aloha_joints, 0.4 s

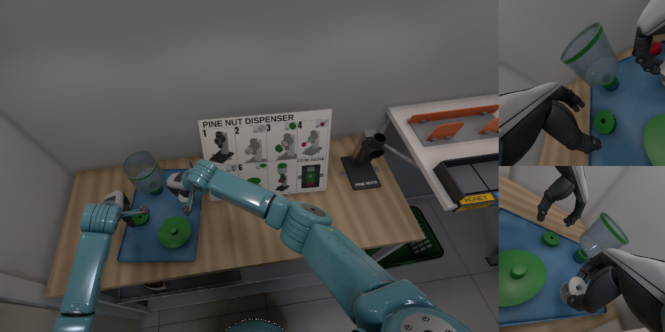R joints 55 5 -56 59 39 -53 6, 586 6 71, 2 1 -100, 80 60 2, 36, tips 15 21 124, 21 71 125, 4 71 125. L joints 37 12 -29 82 4 -76 36, 583 180 83, 0 0 -100, -99 -17 0, 67, tips 15 -6 125, 21 -87 126, 4 -88 125. Torso joints 399. Base. Camera 138 -70 836, 52 -18 -84, -36 -93 -3
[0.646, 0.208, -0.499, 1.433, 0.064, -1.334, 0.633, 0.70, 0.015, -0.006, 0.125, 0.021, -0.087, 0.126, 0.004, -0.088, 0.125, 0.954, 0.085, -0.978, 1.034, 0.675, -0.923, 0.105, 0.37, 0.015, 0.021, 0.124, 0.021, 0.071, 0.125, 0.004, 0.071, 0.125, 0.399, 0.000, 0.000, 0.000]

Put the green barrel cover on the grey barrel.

[0.704, 0.207, -0.586, 1.370, 0.073, -1.328, 0.730, 0.70, 0.015, -0.006, 0.125, 0.021, -0.087, 0.126, 0.004, -0.088, 0.125, 0.925, 0.196, -0.968, 1.259, 0.692, -1.023, 0.134, 0.22, 0.016, 0.040, 0.120, 0.020, 0.060, 0.123, 0.005, 0.064, 0.123, 0.399, 0.000, 0.000, 0.000]
